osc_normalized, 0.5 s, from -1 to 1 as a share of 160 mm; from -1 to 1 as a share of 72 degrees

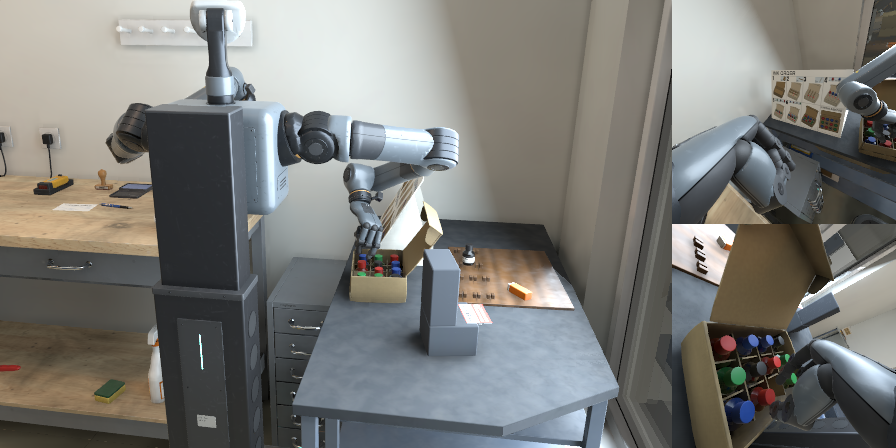R 243 -317 93, -24 22 -94, -78 -62 6, 13, tips 16 25 123, 25 64 125, 6 45 63, -14 43 57. L 420 -18 342, -26 -19 -95, -78 62 9, 0, tips 24 -44 80, 23 -47 124, 6 -44 75, -13 -40 67. Base. Camera -1327 -502 723, 93 16 -33, 17 -99 0

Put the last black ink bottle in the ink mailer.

[0.157, -0.337, 0.789, -0.091, -0.133, -0.050, 0.55, 0.003, -0.014, 0.000, 0.003, 0.024, 0.000, 0.000, -0.001, 0.050, 0.001, -0.014, 0.045, 0.000, 0.000, 0.000, 0.000, 0.000, 0.000, 1.00, 0.000, 0.000, 0.000, 0.000, 0.000, 0.000, 0.000, 0.000, 0.000, 0.000, 0.000, 0.000, 0.000, 0.000, 0.000]
